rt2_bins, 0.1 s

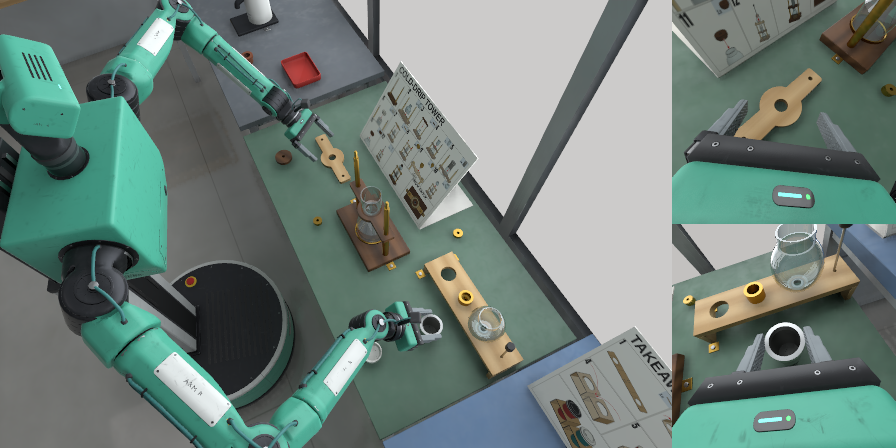R 724 -307 79, 79 5 -61, 7 -100 0, 56. L 547 358 59, 57 -46 -68, -63 -78 -1, 104. Base. Camera 514 -610 1215, 2 50 -87, 98 -18 -8

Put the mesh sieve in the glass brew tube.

0 128 128 134 128 128 128 145 128 128 128 128 128 128 15 128 128 128
